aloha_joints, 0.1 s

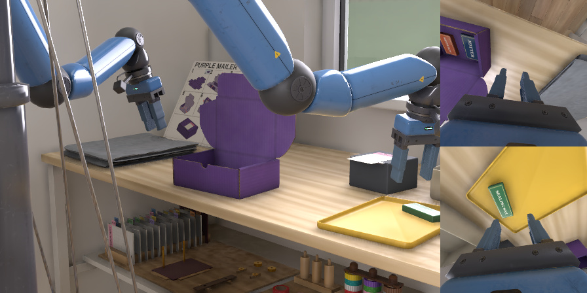R joints 34 30 70 13 -99 -81, 551 -478 861, 14 17 -98, -75 66 1, 57. L joints 3 25 86 12 -100 -11, 622 204 907, 20 -19 -96, 21 97 -14, 32. Torso joints 689. Base. Camera -773 -809 1166, 85 50 -18, 50 -86 -1
[0.059, 0.441, 1.503, 0.201, -1.743, -0.200, 0.34, 0.599, 0.527, 1.226, 0.223, -1.734, -1.406, 0.61, 0.689, 0.000, 0.000, 0.000]

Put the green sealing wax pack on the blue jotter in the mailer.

[0.060, 0.442, 1.502, 0.202, -1.742, -0.201, 0.34, 0.656, 0.589, 1.079, 0.226, -1.665, -1.547, 0.61, 0.689, 0.000, 0.000, 0.000]
